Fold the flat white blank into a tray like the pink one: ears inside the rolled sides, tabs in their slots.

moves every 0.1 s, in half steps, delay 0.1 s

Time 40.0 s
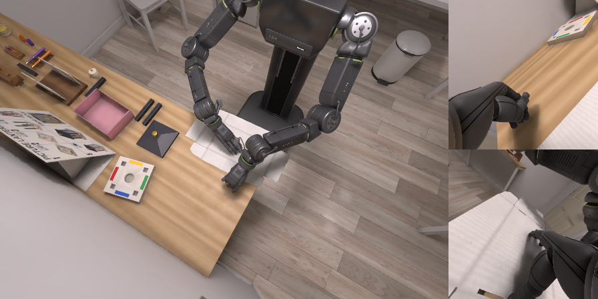C568 R499735357501600499576498435080t513469588i523612590m504624591r484613589l471599577e466692443 L502724308485599497561512578000t535440585i516469592m504468590r492469588l477430592e591694360

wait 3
L499500503
hold
hold
Lt496500501
Lt499500500
hold
hold
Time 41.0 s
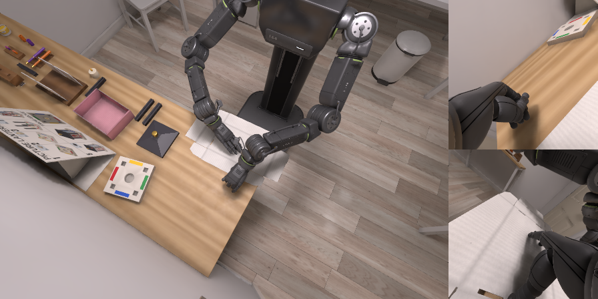C568 R499735357502600499576498435080t513469588i522611591m504623592r486613590l471599577e466692443 L502724308485599497561512578000t534440585i516469592m504468590r492469588l477430592e591694360

Lt501499500
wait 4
Lt499518514
Lt507534516
Lt508534512
Lt510537504
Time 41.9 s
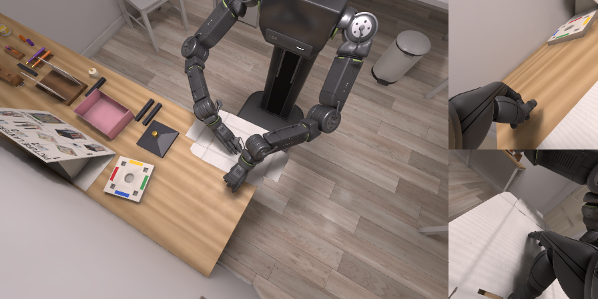C568 R499735357502600499576498435080t513469588i522611591m504623592r486613590l471599577e466692443 L502724308485599496561512578000t540467601i516469592m504468590r492469588l477430592e591694360

Lt510539497
Lt510529495
Lt511516494
Lt513504493
Lt515499492
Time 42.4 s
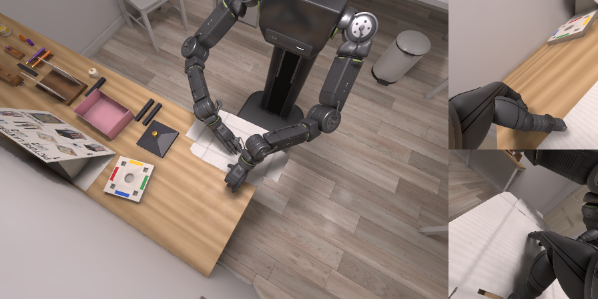C568 R499735357502600499576498435080t513469588i522611591m504623592r486613590l471599577e466692443 L502724308485599496561512578024t558505595i516469592m504468590r492469588l477430592e591694360

Lt516497490
Lt515496489
Lt516495487
Lt514494486
Lt512494486
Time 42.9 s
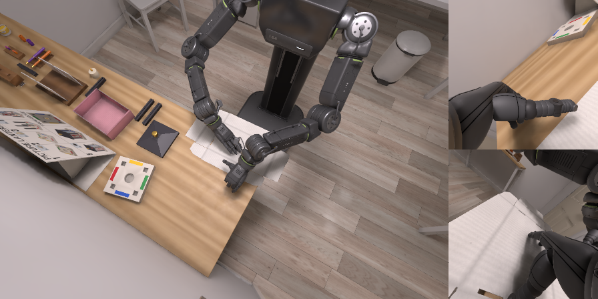C568 R499735357502600499576498435080t513469588i522611591m504623592r486613590l471599577e466692443 L502724308485599497561512578017t583498577i516469592m504468590r492469588l477430592e591694360

Lt511493485
Lt510494485
Lt508494485
Lt507492484
Lt505494488
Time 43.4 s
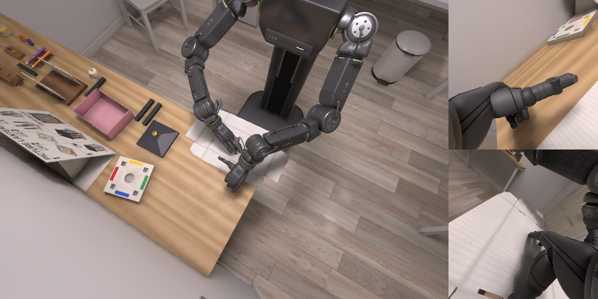C568 R499735357502600499576498435080t513469588i522611591m504623592r486613590l471599577e466692443 L502724308485599497561512578006t598488553i516469592m504468590r492469588l478430592e591694360

Lt499488496
Lt493479505
Lt488471511
Lt479466512
Lt470467508
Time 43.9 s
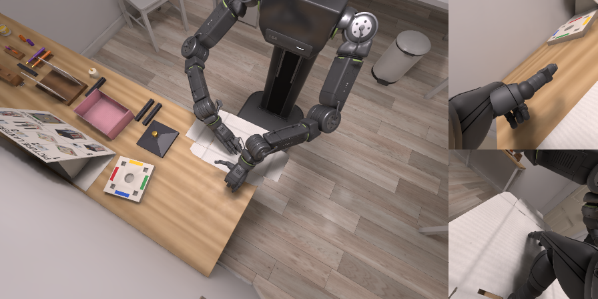C568 R499735357502600499576498435080t513469588i522611591m504623592r486613590l471599577e466692443 L502724308485599497561512578000t589455557i516469592m504468590r492469588l477430592e591694360

Lt472475504
hold
hold
hold
hold
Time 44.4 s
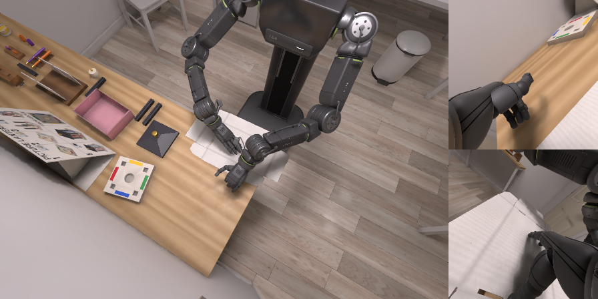C568 R499735357502600499576498435080t513469588i522611591m504623592r486613590l471599577e466692443 L502724308485599496561512578000t561430561i516469592m504468590r492469588l477430592e591694360

R498496504 L507504503499496498500
R509484506499498498500 L514508503499494498500
R562476513492478491500 L515516505
R617474521488460484500i498501499m500503496r501500500 L513520506
R623482538488460484500i499502498m500502496 L510524508502498499500
R589494548m500502497 L507524507503500498500
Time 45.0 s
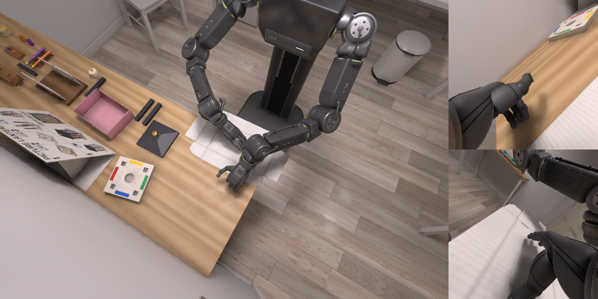C568 R513732359508599494585490448080t513469588i520610592m503622592r487613590l471599577e468694443 L504728309487599496559511580000t561430561i516469592m504468590r492469588l477430592e593696361

R546508542 L503524505505500497500
R520516528 L500520504
R507518512m500500501 L499516503503500498500
R503514505 L502510503
R502510503 L507506507
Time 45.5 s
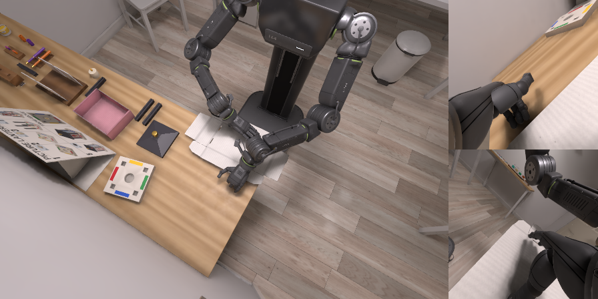C568 R519734365511599494587487452080t513469588i520610592m503623592r487613590l471599577e469697446 L504732310488599499560508580000t561430561i516469592m504468590r492469588l477430592e592696361

L509502514
L514500522
L515498528
L518500532
R503498501 L518498529
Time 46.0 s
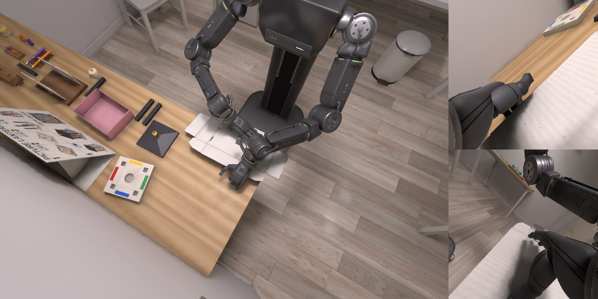C568 R519735365511599494587488452080t513469588i520610592m503622592r487613590l471599577e469697447 L507732314488599499560508580000t561430561i516469592m504468590r492469588l477430592e595699363

R502490499 L514500522
R493482497501500502500
R462478493506500510500
R430482487511500517500
R417490477509500518500
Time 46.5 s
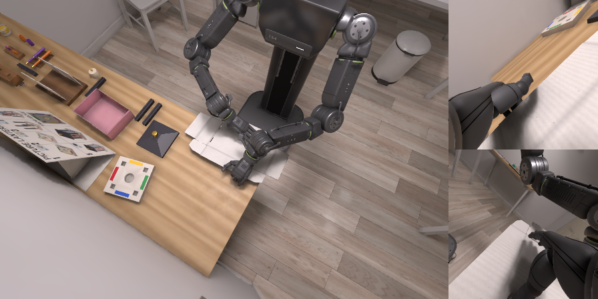C568 R514732364507600496587493452080t513469588i521610592m503622592r487613590l471599577e467694445 L508732316488599499560508580000t561430561i516469592m504468590r492469588l477430592e597700364

R422498471
R446510475
R470520486
R488526496
R497524499
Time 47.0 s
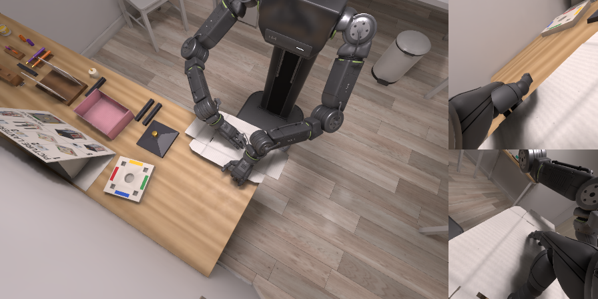C568 R503734359502600499588498452080t513469588i521610592m504623592r488614589l471599577e467692442 L508732316488599499560508580000t561430561i516469592m504468590r492469588l477430592e597700364

R498520501m500499500r498498502
Rm500497501r498497503 Li501501498
Rm500496502r497495504 Li501502497
Ri500498502m499494504r497494505 Li501503497
Ri499496504m499494506r496494505
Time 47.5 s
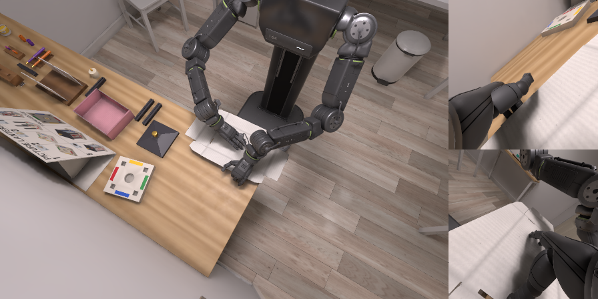C568 R503735359501600498588498452080t514468588i521611591m504622591r487613591l471599577e467692441 L508733316488599499560508580000t561430561i517469591m504468590r492469588l477430592e597700364

Ri499495505m499494507r497494505 Li499503498
Li499503499
Li499502500
Ri500501499m500500499r502501498 Li499501501
Ri501502498m500501497r503505494
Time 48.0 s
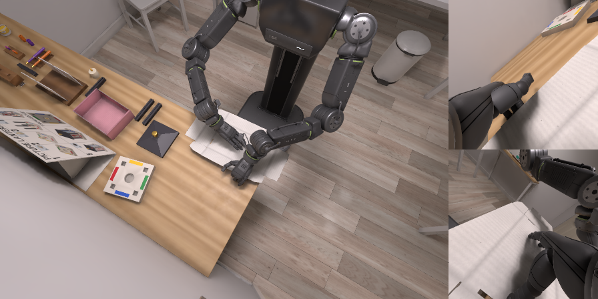C568 R503735359502600498588497452080t514468588i520610592m504622593r486611592l471599577e467692442 L508732316488599499560508580000t561430561i516470593m504468590r492469588l477430592e597700364

Rm500503495r504506493 L501496502i500500499r500500499
Rm500500498r502503496 L501490509i500500498r499500499
Ri499499501m499499501r499499501 L502484515i501500497
Ri498497503m499497505r498497504 L506474520498500501500
L512468526497500502500r500501499
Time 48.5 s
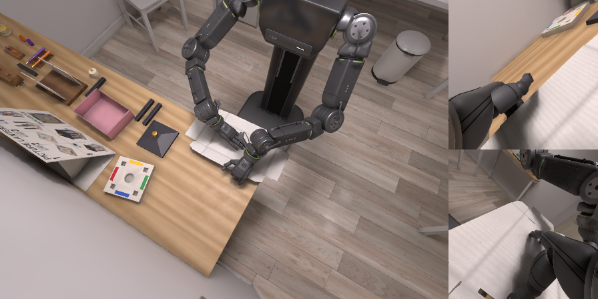C568 R502735359501600499588499452080t514468588i521612590m504624589r488615588l471599577e467692441 L509731318488599499559508580000t561430561i517468592m504467590r491468588l477430592e598700364

Ri499498502m500497504r499497504 L515466531495500503500i500503498r501502499
Ri499497502m500495504r498495505 L518468536495500503500i500504498m500500499r501503499
Ri499499500m500494505r498493505 L521476541495500503500i499506498r501503499
Ri499500499m500493505r498493505 L523484544495500503500i498507497r502502499
Ri499498501m500492506r498495502 L525492543495500503500i498508496
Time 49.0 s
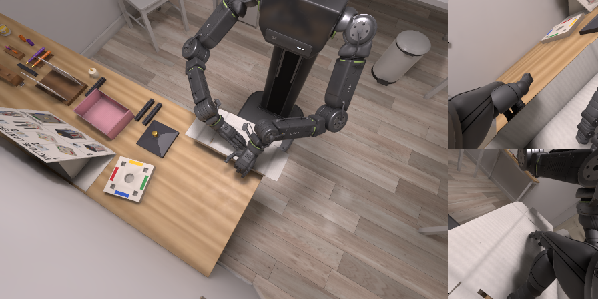C568 R503735359502600498588498452080t514468588i521611591m504622592r486612592l471599577e467692441 L512725325485599495559513580000t561430561i517469593m504467590r492471587l477430592e603703365

Rr498497501 L524500542495500503500i497507494r500499500
L522508538495500503500i498505493r499498500e530514514
L519514533i500501496m500500501
Ri500497503m500501500r503503499 L515516528497500502500i502497499r499499501
Ri500493506r505502499 L510514520497500502500i502493502
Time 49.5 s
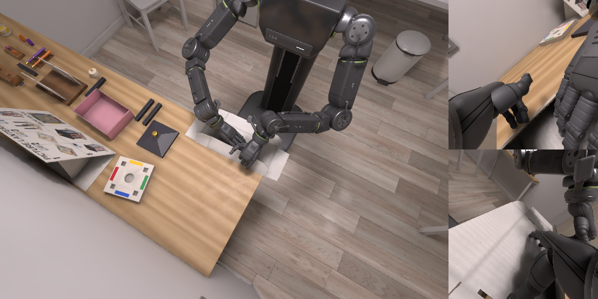C568 R503735359501600498588498452080t514468588i520611591m504623591r486612591l471599577e467692441 L516726332483598491559517579000t561430561i516472589m504467590r492469587l477430592e609706369

Rr506502499 L506510513i501491505
Rm500497502r504501499l497500500 L500506504498500501500i500492507
Rm500496503r499500500l495501499 L492496491i500497505m500501499
Rm500496502r497499501l494501499 L484486475i500504501
L474480459498500501500i500507499m500502500
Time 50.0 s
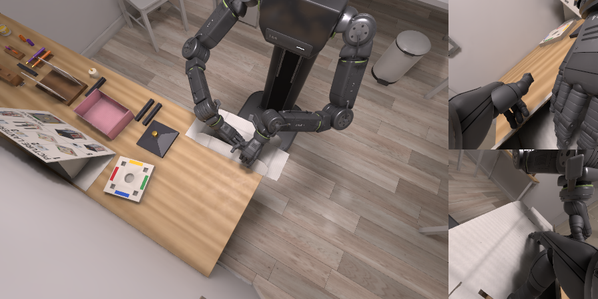C568 R503735359502600498588498452080t514468588i521610592m503622592r489613590l469600576e467692441 L516726332482598490559518579000t561430561i517465595m504468589r492469587l477430592e610706369

Ri500500499m500499500r498499501l502499501 L470484448495498503500i500506497m500501501
Ri500502498m500500501 L469496444494498506500i499506495
Rm500499503 L470500445493498507500i499505494m500499500
Ri499499500m500496505r498499500 L477488456492500505500i498503495
Ri498497502m500495505r497498501 L482468468492502505500i500499500
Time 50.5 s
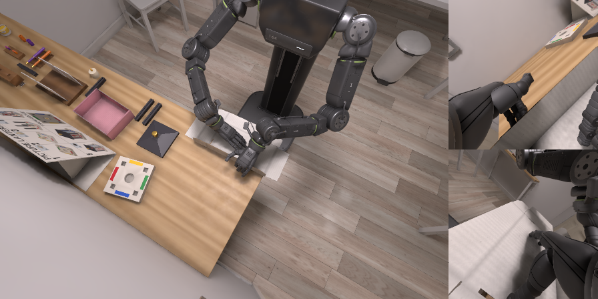C568 R502735359501600498588498452080t514468588i521612590m504624591r487613590l471599577e467692441 L510724321480597487557523579000t561430561i516473588m504468590r492469587l477430592e604703366

Ri498496503m500494505r497497500 L493450485491514508500i501497503
L501446497491520508500i501496504
R502510503502500499500 L504460502493518507500
Ri501500501m500499500r502502500
Ri501497503m500500499r502501501 L501492502498504501500
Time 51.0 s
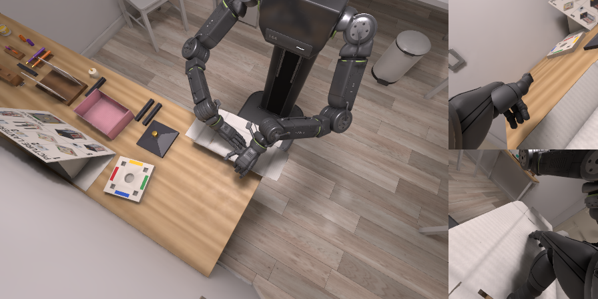C568 R503735359502600498588498452080t514468588i520611591m503623592r485611590l471599577e467692441 L509716319474595484563530572000t561430561i516469592m504468590r492469587l477430592e606701363

Ri502496503m500501497r502501500
Rm500499499
Ri501496503m500497501r501500500 L500500500
R500510504m500498502r502500501
R500506504 L501496502500506500500t502508509i502477512m499476515r498476514l501509500
R500496504 L509486506497524499500t498522523i501471513m499475514r498472514l502504500
